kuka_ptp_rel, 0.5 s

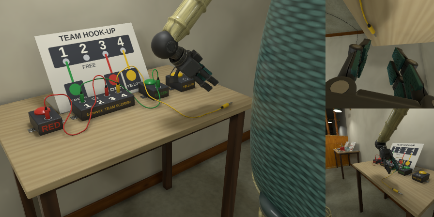R joints 121 13 46 119 -71 -95 22, 547 -138 118, -11 -75 -65, 91 -34 23, 46. Torso joints 589. Camera -206 616 513, 73 -53 -43, -60 -80 -1

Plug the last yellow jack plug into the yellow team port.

PTP_REL {A1 0.80, A2 -7.28, A3 -9.18, A4 3.94, A5 -1.32, A6 -0.10, A7 -10.64}
SET_torso({t1 0.9})
